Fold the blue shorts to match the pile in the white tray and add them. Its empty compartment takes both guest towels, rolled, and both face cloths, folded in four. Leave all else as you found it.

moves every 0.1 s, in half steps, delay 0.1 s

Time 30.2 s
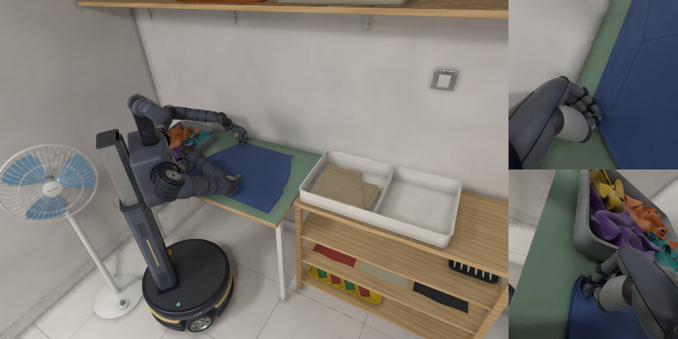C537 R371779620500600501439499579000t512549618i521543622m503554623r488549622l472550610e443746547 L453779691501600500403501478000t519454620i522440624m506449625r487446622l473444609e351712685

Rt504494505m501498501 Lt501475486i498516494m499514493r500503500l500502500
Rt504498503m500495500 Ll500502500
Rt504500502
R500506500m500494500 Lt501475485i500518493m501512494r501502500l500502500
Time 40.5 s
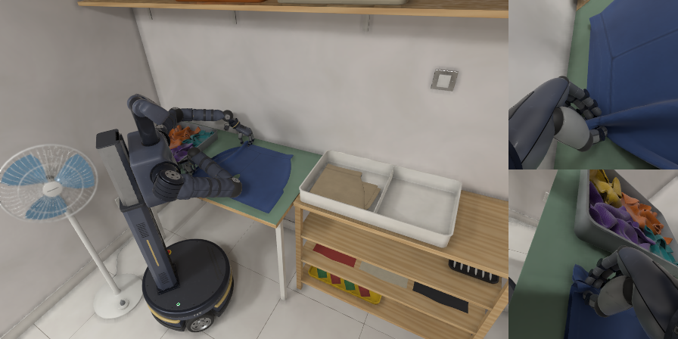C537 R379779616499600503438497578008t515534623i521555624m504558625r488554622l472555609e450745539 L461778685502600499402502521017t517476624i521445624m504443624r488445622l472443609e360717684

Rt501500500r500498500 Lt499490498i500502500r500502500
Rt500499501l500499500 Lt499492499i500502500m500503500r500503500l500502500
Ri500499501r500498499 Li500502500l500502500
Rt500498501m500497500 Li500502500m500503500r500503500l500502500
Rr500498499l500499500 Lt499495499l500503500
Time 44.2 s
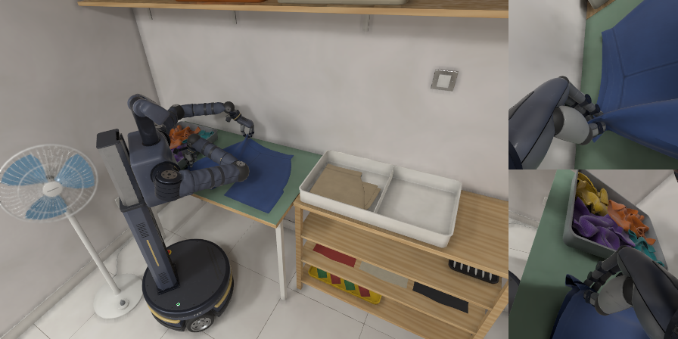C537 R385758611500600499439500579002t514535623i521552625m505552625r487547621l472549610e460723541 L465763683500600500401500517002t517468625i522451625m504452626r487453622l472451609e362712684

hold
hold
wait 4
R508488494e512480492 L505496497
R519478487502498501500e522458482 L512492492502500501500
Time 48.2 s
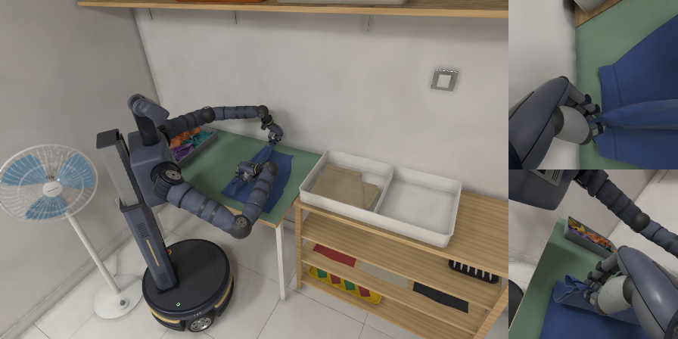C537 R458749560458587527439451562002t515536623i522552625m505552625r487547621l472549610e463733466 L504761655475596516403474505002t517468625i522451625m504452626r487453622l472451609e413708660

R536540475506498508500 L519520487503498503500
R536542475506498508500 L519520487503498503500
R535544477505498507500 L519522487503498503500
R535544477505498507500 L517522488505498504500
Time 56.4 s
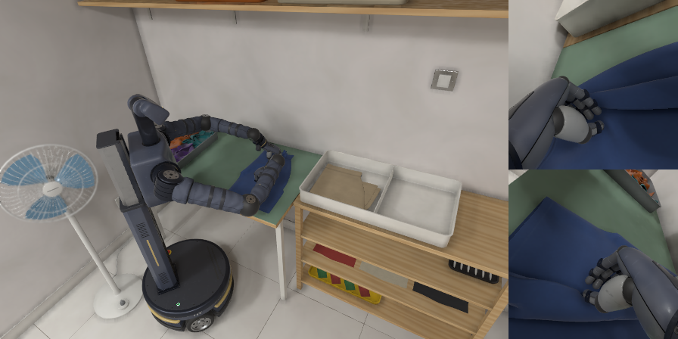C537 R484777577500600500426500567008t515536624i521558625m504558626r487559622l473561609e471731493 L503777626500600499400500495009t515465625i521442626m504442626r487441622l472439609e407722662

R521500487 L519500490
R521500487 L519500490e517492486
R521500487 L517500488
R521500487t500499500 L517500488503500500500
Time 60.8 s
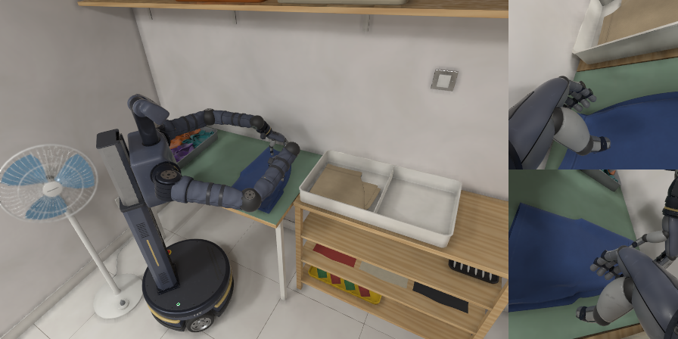C537 R503748566500600500454500589067t515506625i521588625m504588626r487588622l472588609e474716483 L507751619501600500400501491066t515494625i521412626m504414626r487414622l472410609e412709660

R478478521500536500500l500503499 L453474523500498500500i500499500
R476486519502536501500 L454482522500496500500
R478492518502536501500 L454488522e466490529
R479492516500536500500 L457488521499498502500e463488529
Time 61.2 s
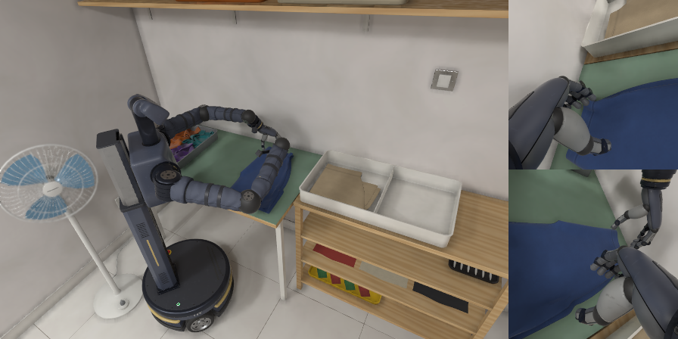C537 R499744571500600500476500597068t515505624i521588625m504588626r487589622l473590609e473715480 L498746624501600500401501489069t515495625i521412626m504412626r487411621l472410609e406708666

R479492516500536500500 L457488521499496502500
R479492516500536500500 L457490521
R479492516500536500500 L457490521502498501500
R480492515500536500500 L458492520500496500500
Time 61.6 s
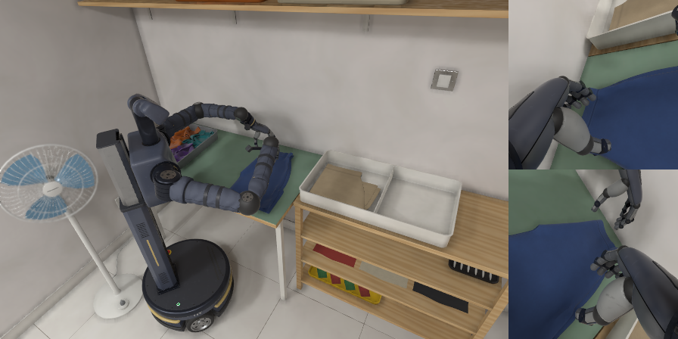C537 R494742574500600500503500600068t515505625i521588625m504588626r487589622l473591609e473713477 L488744628500600500401500487069t515495625i521411626m504412626r487411621l472410609e398706672

R480494515500536500500 L458490520499496502500
R480494515500536500500 L458492520
R480496515500534500500 L461492519500498500500
R481496513500534500500e504488511 L462494518500496500500
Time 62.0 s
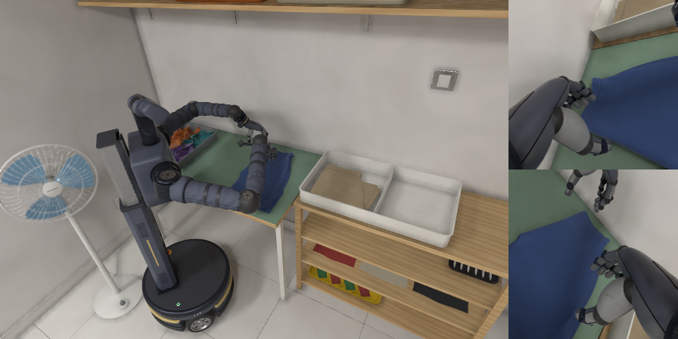C537 R489741578500600500533500594068t515505625i521588625m504588626r487589622l473591609e473711478 L478741633500600500401500485069t515495625i521411626m504412626r487411621l472409609e388705678

R483494512500536500500e505484512 L463494516
R483494512500536500500 L463494516502496501500
R483496512500536500500 L465494518e466492513
R484498510500536500500 L466494516500496500500e464486512
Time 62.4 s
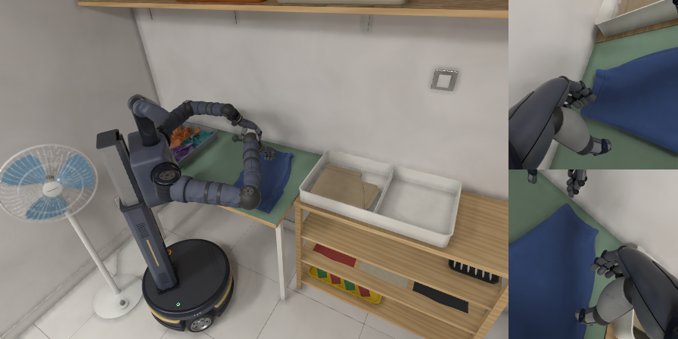C537 R486740581500600500557500582068t515505625i521588625m504588626r487589622l473591609e474708482 L470740637500600501402500482069t515495625i521411626m504412626r487411621l472409609e380705681

R484498510500536500500 L467496515e466492510
R487498510500536500500 L467498515499498502500e466500510
R487500510500536500500 L469500513499496502500
R488500508500534500500 L471498513
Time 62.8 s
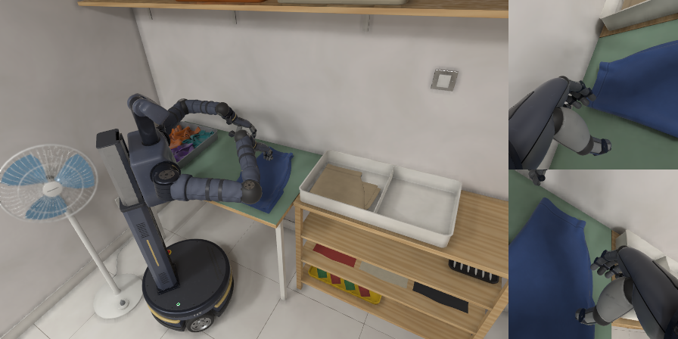C537 R483740583500600500577500564068t515505625i521588625m504588626r487589622l473591609e476707489 L463740641500600500402500479069t515495625i521411626m504412626r487411621l472409609e373704683

R491498505500528500500 L478496511500498500500
R495500503500518500500 L485498506
R499500502500510500500 L493500502
hold
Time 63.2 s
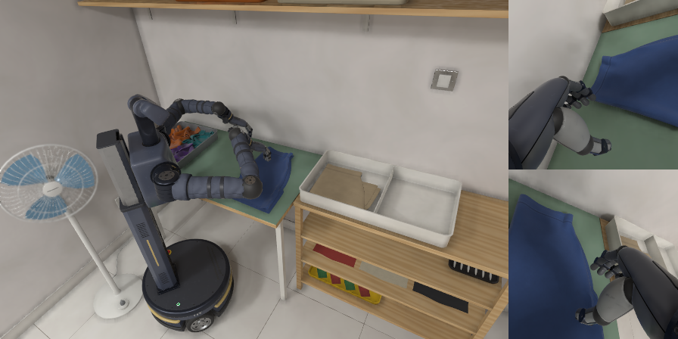C537 R481739584500600501587499549068t515505625i521588625m504588626r487589622l473591609e476707493 L459739643500600500402500478069t515495625i521411626m504412626r487411621l472409609e369704684

hold
hold
hold
B500500495
B500500487
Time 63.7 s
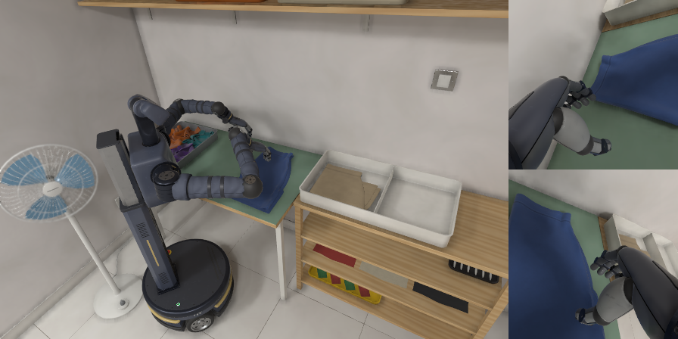C537 R481739584500600501588500548068t515505625i521588625m504588626r487589622l473591609e476707493 L459739643500600500402500478069t515495625i521411626m504412626r487411621l472409609e369704684

B500500477
R500500497 B500500467
L502498497 B500500458
R501500496 B500500450
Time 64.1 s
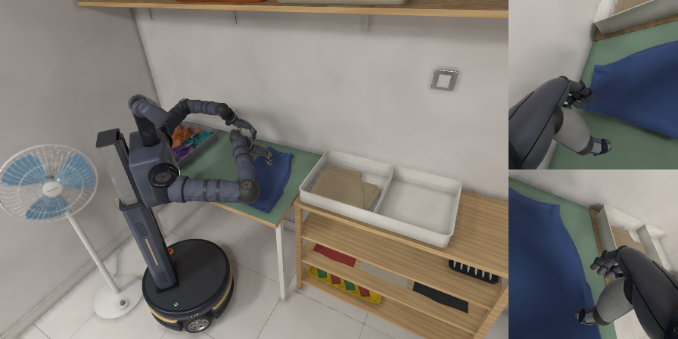C537 R484739572500600500592500540068t515505625i521588625m504588626r487589622l473591609e471707482 L468739632500600500401500487069t515495625i521411626m504412626r487411621l472409609e383704682

B500500443
B500500437
L499500497 B500500432
B500500427
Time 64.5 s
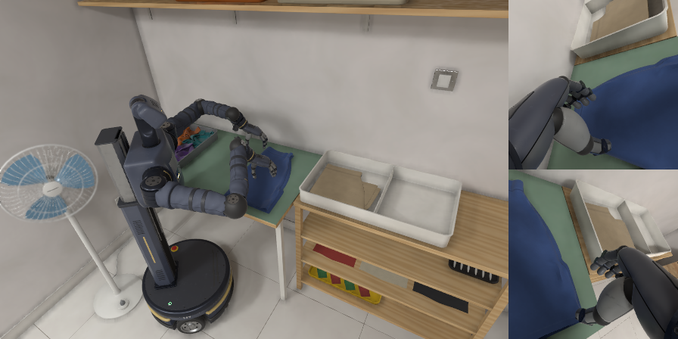C537 R487739547500600501598500522068t515505625i521588625m504588626r487589622l473591609e457707462 L482739610500600500400500506069t515495625i521411626m504412626r487411621l472409609e408704675

B500500422
B500500420
B500500419
B500500418
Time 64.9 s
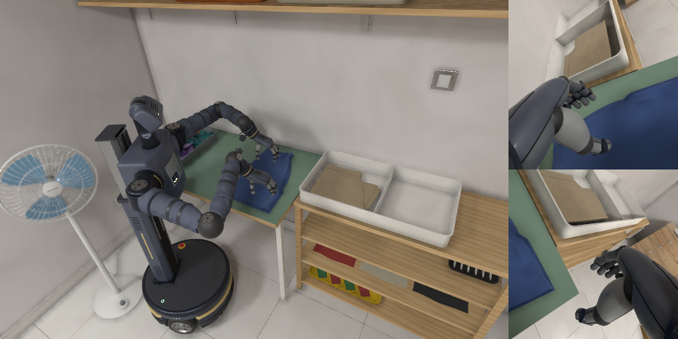C537 R484740516500600501600500498068t515505625i521588625m504588626r487589622l473591609e435707440 L494739578500600500404500530069t515495625i521411626m504412626r487411621l472409609e438704659

B500500419
B500500421
B500500424
B500500428
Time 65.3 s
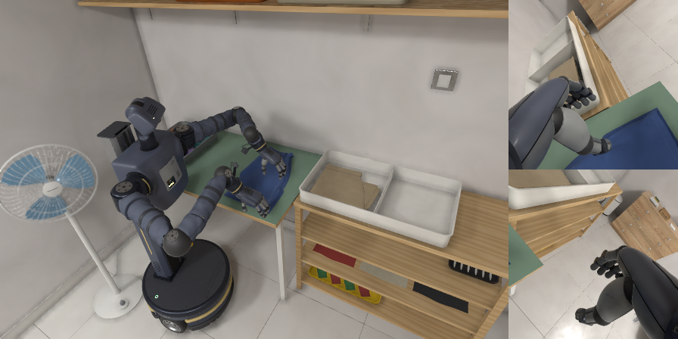C537 R476740490500600500597500477068t515505625i521588625m504588626r487589622l473591609e414707428 L498739549500600500413500549069t515495625i521411626m504412626r487411621l472409609e457704642

B500500434
B500500440
B500500447
L500500502 B500500455
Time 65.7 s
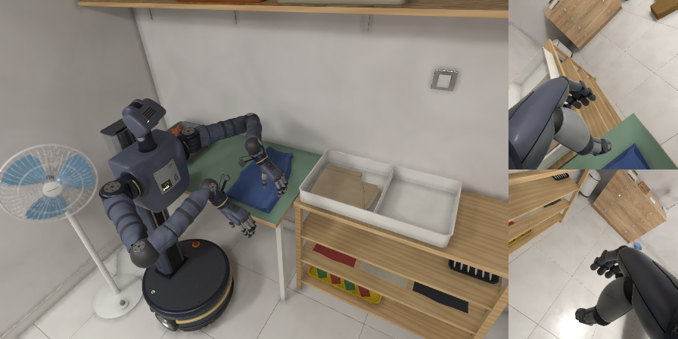C537 R463739468501600500591500459068t515505625i521588625m504588626r487589622l473591609e390707419 L497739521500600500424500565069t515495625i521411626m504412626r487411621l472409609e475704620

B500500464
R501498502 B500500472
L501500502 B500500482
B500500491
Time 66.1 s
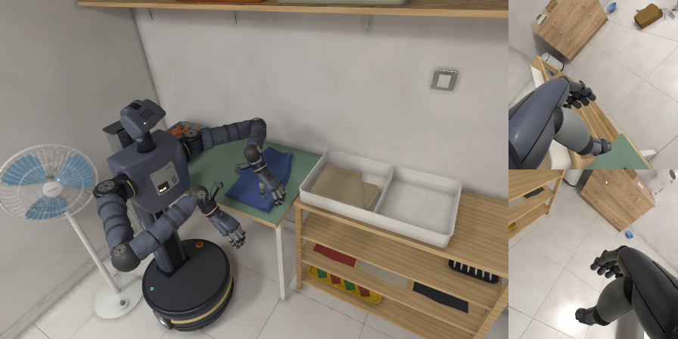C537 R454739457501600500586500449068t515505625i521588625m504588626r487589622l473591609e374707416 L493739506500600500431500573069t515495625i521411626m504412626r487411621l472409609e484704604

R501500504 L501500504 B503500498
B510500500
B520500501
B530500501
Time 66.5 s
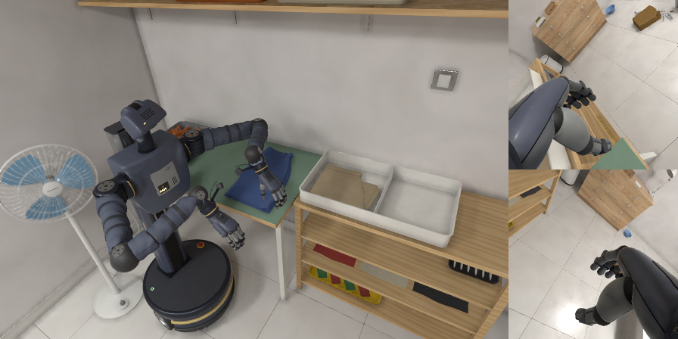C537 R457739455501600500586499449068t515505625i521588625m504588626r487589622l473591609e377707413 L496739504500600500432500573069t515495625i521411626m504412626r487411621l472409609e487704602

R504504494 B538500500
B546500500
B553500500
B559500500
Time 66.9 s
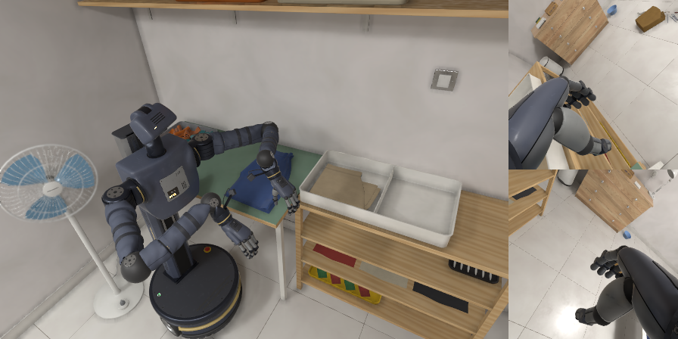C537 R472739443501600500586499449068t515505625i521588625m504588626r487589622l473591609e392707401 L512739492500600500432500573069t515495625i521411626m504412626r487411621l472409609e502704590

B563500499
B566500499
B569500500
B570500500
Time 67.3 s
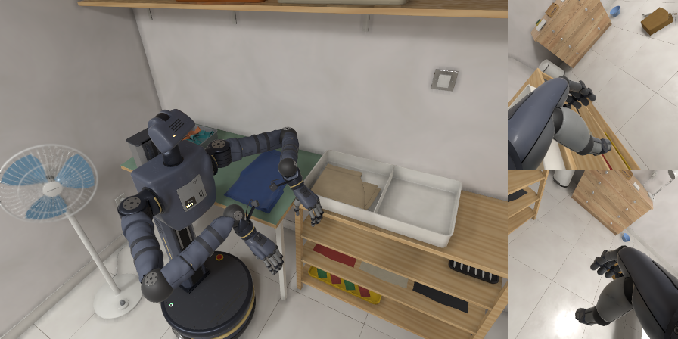C537 R494739425501600500586500449068t515505625i521588625m504588626r487589622l473591609e414707383 L534739474500600500432500573069t515495625i521411626m504412626r487411621l472409609e525704572

B569500499
B566500499
L498498501 B563500500
B558500500
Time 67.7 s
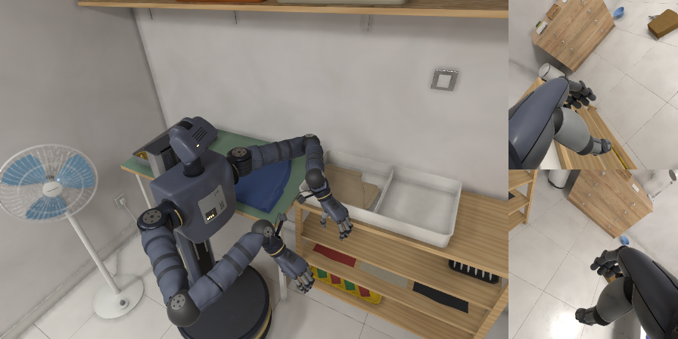C537 R515740408500600500586500449068t515505625i521588625m504588626r487589622l473591609e431707369 L554740457500600500432500573069t515495625i521411626m504412626r487411621l472409609e542704557

B552500500
B545500500
B538500500
B529500499
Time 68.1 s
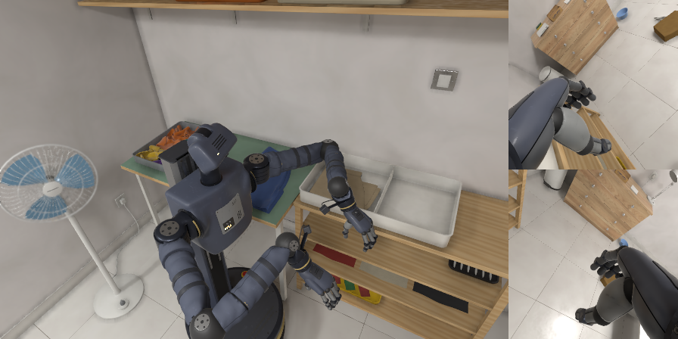C537 R533740393500600500586500449068t515505625i521588625m504588626r487589622l473591609e452707352 L573740442500600500432500573069t515495625i521411626m504412626r487411621l472409609e563704541

B519500499
B510500500
B503500502
B500500507
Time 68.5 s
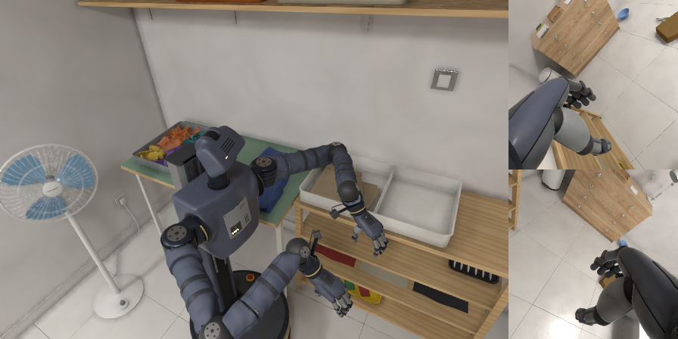C537 R537740390500600500586500449068t515505625i521588625m504588626r487589622l473591609e456707349 L577739439500600500432500573069t515495625i521411626m504412626r487411621l472409609e567704537

B499500513
B499500520
R503500501 B500500526
L501500502 B500500533
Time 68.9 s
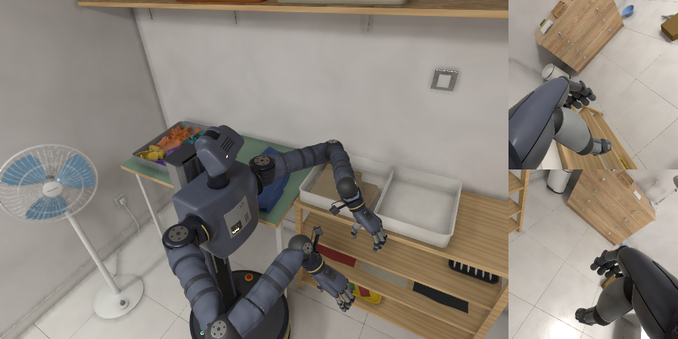C537 R540739395501600500588500453068t515505625i521588625m504588626r487589622l473591609e460707350 L578739445500600500429500570069t515495625i521411626m504412626r487411621l472409609e565704541

L501500502 B500500539
B500500544
B500500549
R500500502 L500500502500498500500 B500500554
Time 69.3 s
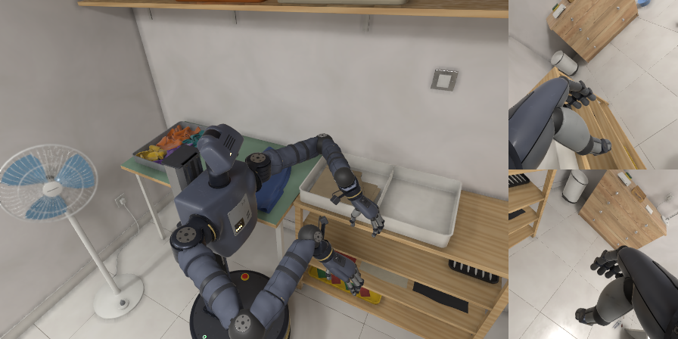C537 R550739408501600500593500464068t515505625i521588625m504588626r487589622l473591609e475707353 L581739462500600500421500561069t515495625i521411626m504412626r487411621l472409609e557704555

B500500560
B500500564
R500500502500498500500 B500500568
B500500572
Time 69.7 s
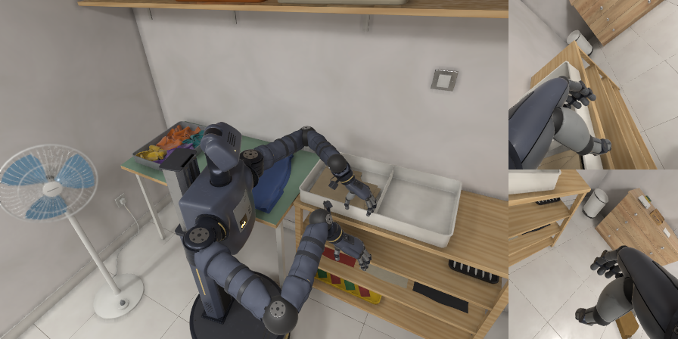C537 R562739432500600500599500484068t515505625i521588625m504588626r487589622l473591609e502707364 L581739492500600500409500542069t515495625i521411626m504412626r487411621l472409609e536704580

B500500576
L498498502 B500500578
B500500580
B500500583
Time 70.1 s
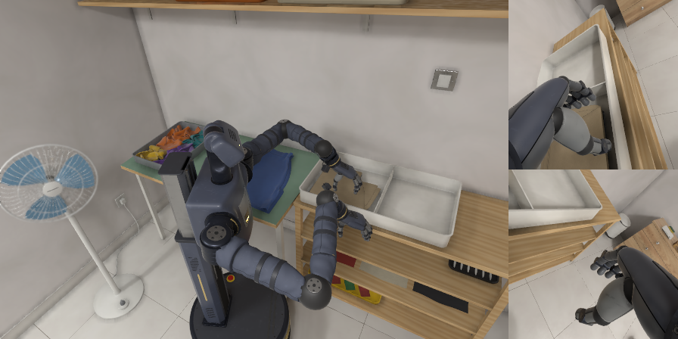C537 R569739462500600501600500508068t515505625i521588625m504588626r487589622l473591609e527707382 L573739525500600500402500520069t515495625i521411626m504412626r487411621l472409609e509704600

B500500584
B500500585
B500500585
B500500586
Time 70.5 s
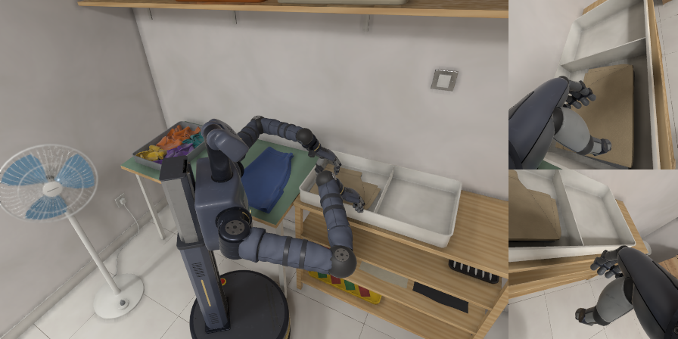C537 R570740491500600501595500530068t515505625i521588625m504588626r487589622l473591609e544707400 L560739553500600500400500498069t515495625i521411626m504412626r487411621l472409609e485704611

B500500585
B500500584
B500500582
B500500580
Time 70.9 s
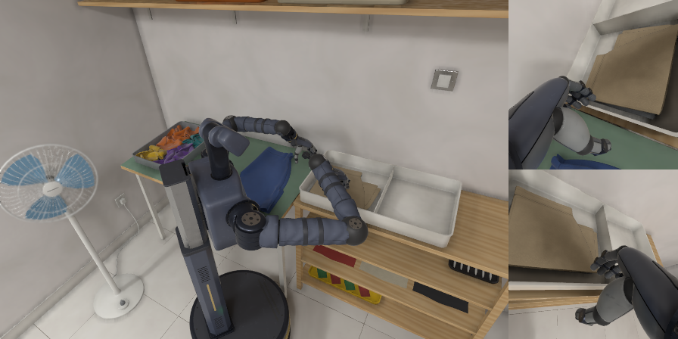C537 R562739524500600501585500553068t515505625i521588625m504588626r487589622l473591609e560707429 L536739581500600500404500473069t515495625i521411626m504412626r487411621l472409609e450704618

B500500578
B500500575
B500500571
B500500567
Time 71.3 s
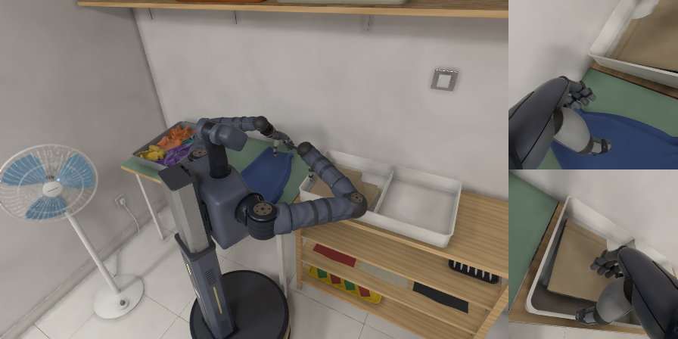C537 R548739550500600500570500571068t515505625i521588625m504588626r487589622l473591609e568707458 L510739601500600500413500451069t515495625i521411626m504412626r487411621l472409609e416704616

L502500499 B500500563
B500500558
B500500553
B500500548
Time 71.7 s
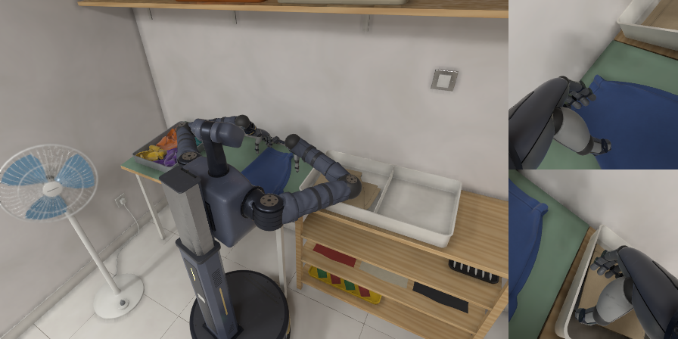C537 R533739569500600500556500583068t515505625i521588625m504588626r487589622l473591609e569707483 L486739611500600500423500436069t515495625i521411626m504412626r487411621l472409609e390704609

R501500497 B500500542
L501500497 B500500536
B500500530
B500500524
